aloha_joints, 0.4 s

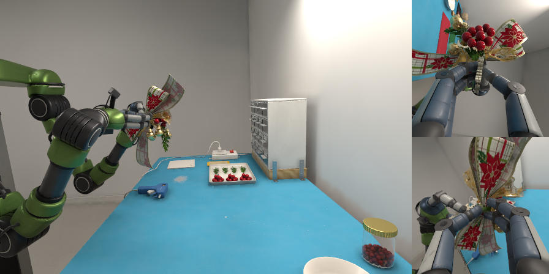R joints 11 29 116 -75 90 -107, 596 -86 319, 60 80 -8, 75 -59 -31, 1, tips 0 -5 140, 12 17 148, -12 9 145. L joints -9 17 123 90 -39 133, 575 -44 317, 43 -90 -5, 10 -1 99, 0, tips 0 8 144, 12 -9 146, -12 -10 147. Torso joints 425. Camera 808 -790 364, -3 99 -17, 100 2 -6
[-0.161, 0.296, 2.155, 1.563, -0.675, 2.325, 0.00, 0.000, 0.008, 0.144, 0.012, -0.009, 0.146, -0.012, -0.010, 0.147, 0.194, 0.501, 2.030, -1.313, 1.577, -1.868, 0.01, 0.000, -0.005, 0.140, 0.012, 0.017, 0.148, -0.012, 0.009, 0.145, 0.425]

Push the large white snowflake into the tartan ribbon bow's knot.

[-0.174, 0.301, 2.149, 1.567, -0.670, 2.322, 0.00, 0.000, -0.022, 0.124, 0.012, 0.016, 0.132, -0.012, 0.016, 0.132, 0.178, 0.496, 2.033, -1.330, 1.567, -1.875, 0.00, 0.000, 0.005, 0.136, 0.012, -0.004, 0.139, -0.012, -0.003, 0.140, 0.425]
